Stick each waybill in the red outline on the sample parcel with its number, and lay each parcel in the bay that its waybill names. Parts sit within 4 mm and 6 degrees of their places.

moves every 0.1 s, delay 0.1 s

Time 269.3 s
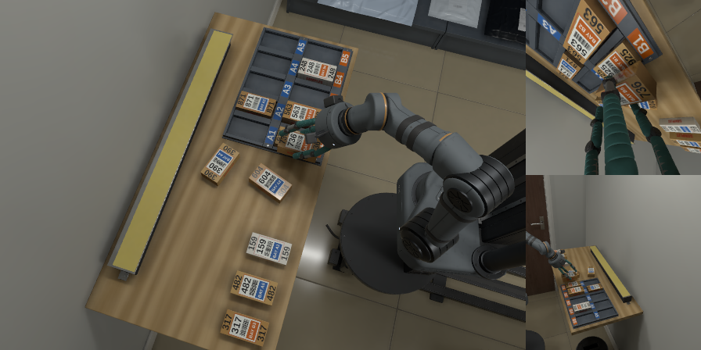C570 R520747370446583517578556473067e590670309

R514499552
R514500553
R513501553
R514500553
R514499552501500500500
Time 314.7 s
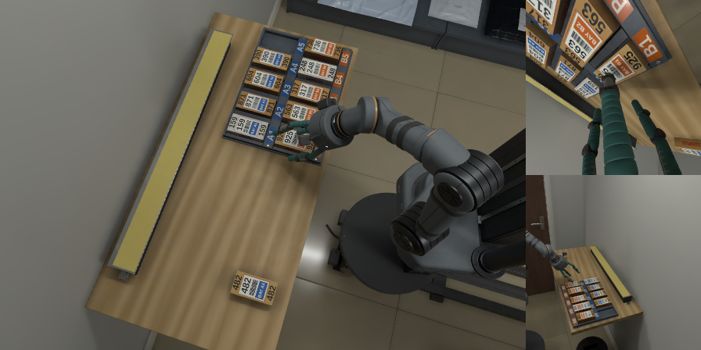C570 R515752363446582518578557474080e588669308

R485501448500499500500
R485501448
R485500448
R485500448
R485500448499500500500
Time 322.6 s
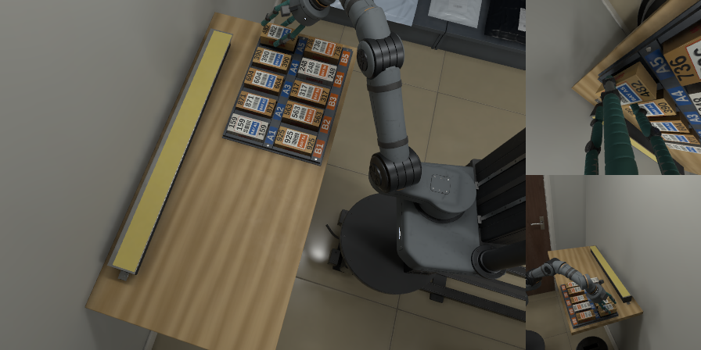C570 R508756463446582517578557475067e565695394

hold
hold
hold
R500505500
R500509501
R500511501
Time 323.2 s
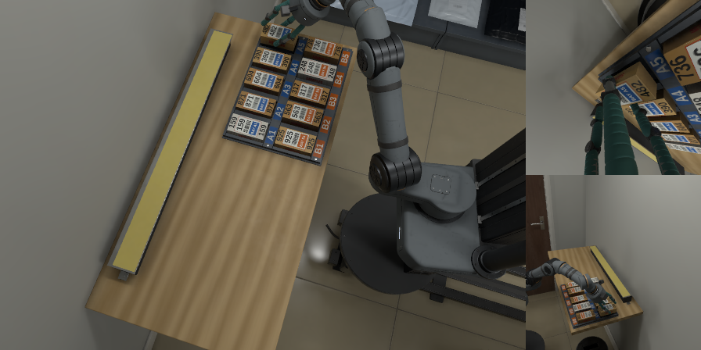C570 R508758463446582517579557475067e565696394

R500509500
R500507499
R501505500
hold
R500502500
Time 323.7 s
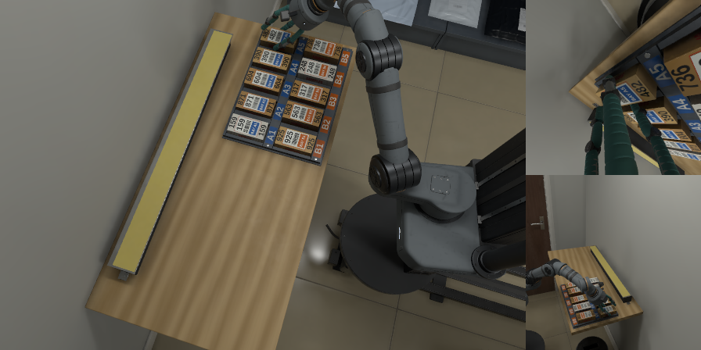C570 R508761463446582517578557475067e565697394

R500502500
hold
R500502500500500500513
hold
hold
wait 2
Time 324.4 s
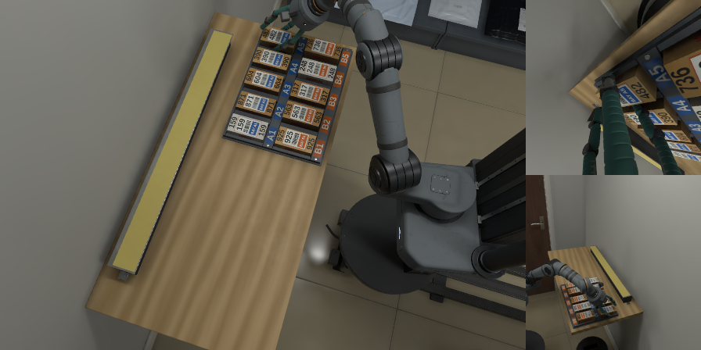C570 R508762463446582517578557475080e565697394

hold
hold
R500487500
R500475500
R502469500
R504471499
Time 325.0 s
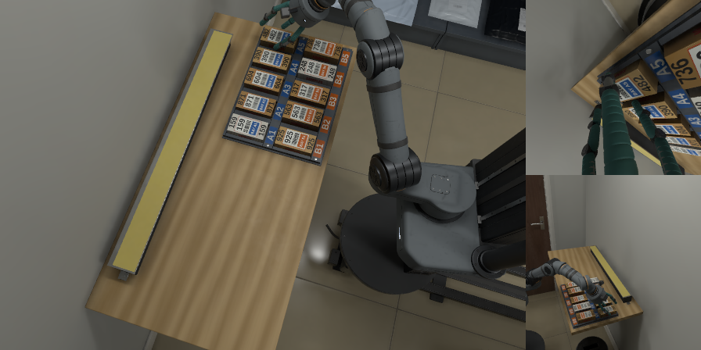C570 R508755463446582517578557475080e566694394

R513470496
R523468493
R530470491
R531475490
R525482492
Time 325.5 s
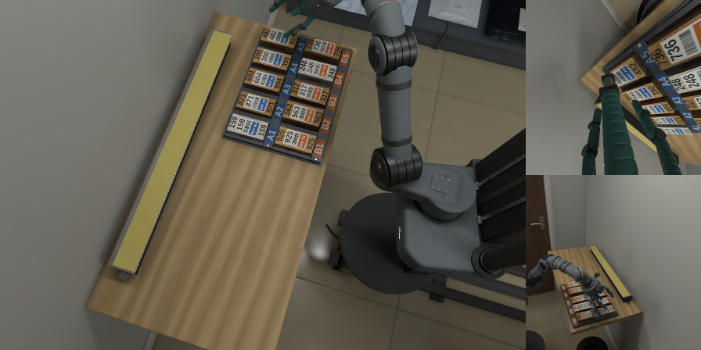C570 R518739460446582518578557475080e573686389

R517488494
R509494497
hold
hold
R500501500
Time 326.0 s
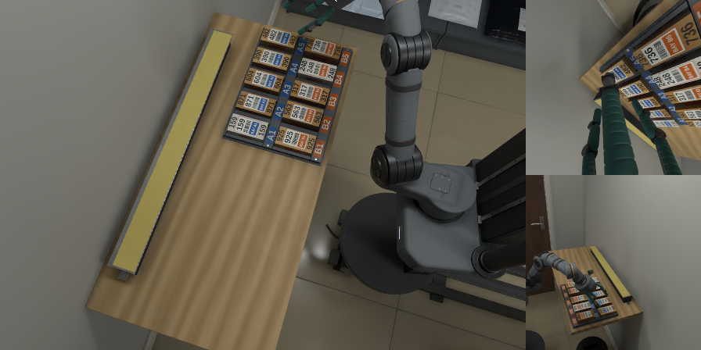C570 R524734458446582517578557475080e575684388

hold
hold
hold
hold
hold
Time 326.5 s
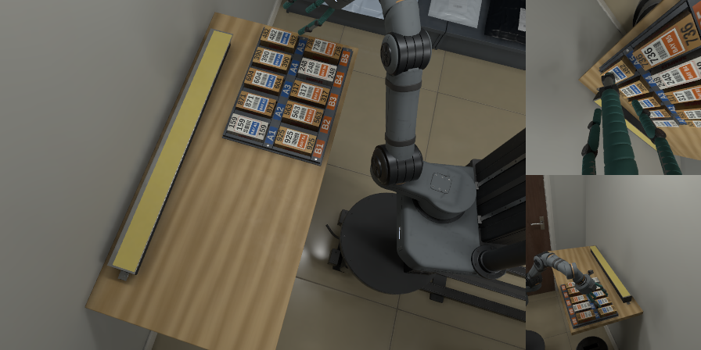C570 R524734458446582517578557475080e575684388

hold
hold
hold
hold
hold
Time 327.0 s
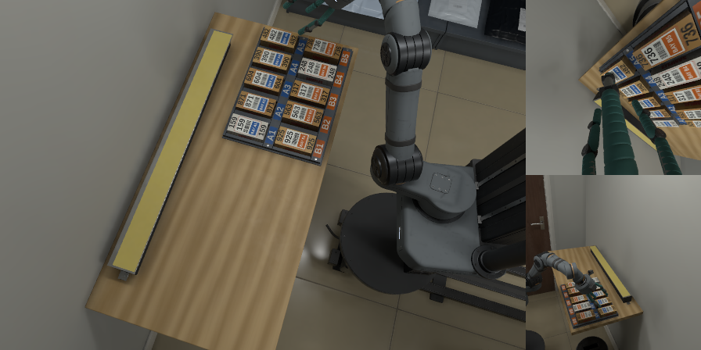C570 R524734458446582517578557475080e575684388

done
